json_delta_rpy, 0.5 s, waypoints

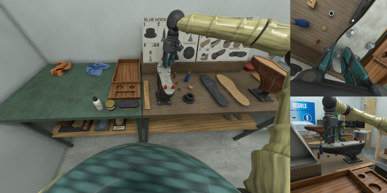R 741 -59 160, 0 0 -100, -42 91 0, 25. Camera 128 10 502, 66 9 -75, 13 -99 0

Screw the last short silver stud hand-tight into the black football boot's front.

{"arm": {"position": {"x": 0.8, "y": 0.3, "z": -0.6}, "rotation": {"roll": 0.0, "pitch": 0.0, "yaw": -0.2}, "grip": 0.00}}
